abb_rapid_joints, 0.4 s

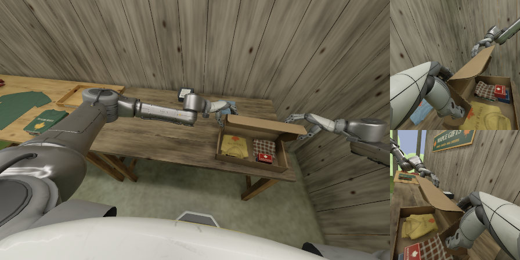R joints 34 79 -64 78 -10 47 95, 597 -407 223, 0 52 -85, 72 59 36, 67, tips 12 9 134, 25 93 136, 7 93 135, -12 94 132. L joints 65 39 -87 99 31 -10 67, 621 -98 223, -7 -52 -85, -62 69 -37, 68, tips 12 -9 135, 25 -93 135, 6 -93 135, -11 -94 132. Torso joints 843. Base. Head 9 52. Camera 131 9 735, 61 9 -79, 15 -99 0
T_ROB_R: MoveAbsJ [34.4,78.9,-64.3,78.1,-9.7,47.2,95.4], vmax, fine, tool0;
T_ROB_R: g_MoveTo 67.5;
T_ROB_R: Set_thumb [11.8,9.4,133.8];
T_ROB_R: Set_index [24.7,93.2,135.5];
T_ROB_R: Set_middle [6.6,92.9,135.4];
T_ROB_R: Set_ring [-11.6,94.0,131.5];
T_ROB_L: MoveAbsJ [65.2,38.8,-86.7,99.1,30.5,-10.5,67.2], vmax, fine, tool0;
T_ROB_L: g_MoveTo 68.2;
T_ROB_L: Set_thumb [11.7,-8.8,134.6];
T_ROB_L: Set_index [24.8,-93.1,135.3];
T_ROB_L: Set_middle [6.5,-93.3,135.2];
T_ROB_L: Set_ring [-11.1,-93.5,131.5];
Set_torso [843.2];
Set_base [0.0,0.0,0.0];
Set_head [8.6,51.6];

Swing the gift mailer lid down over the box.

T_ROB_R: MoveAbsJ [31.0,78.6,-61.8,79.0,-7.9,47.5,90.7], vmax, fine, tool0;
T_ROB_R: g_MoveTo 67.2;
T_ROB_R: Set_thumb [11.6,10.1,134.5];
T_ROB_R: Set_index [24.8,91.0,135.5];
T_ROB_R: Set_middle [6.6,91.8,135.3];
T_ROB_R: Set_ring [-11.6,91.9,131.5];
T_ROB_L: MoveAbsJ [61.5,38.8,-84.4,99.8,27.1,-10.0,65.5], vmax, fine, tool0;
T_ROB_L: g_MoveTo 51.1;
T_ROB_L: Set_thumb [11.6,-15.1,133.9];
T_ROB_L: Set_index [24.8,-87.9,135.3];
T_ROB_L: Set_middle [6.5,-91.3,135.2];
T_ROB_L: Set_ring [-11.1,-87.5,131.5];
Set_base [0.1,0.1,0.0];
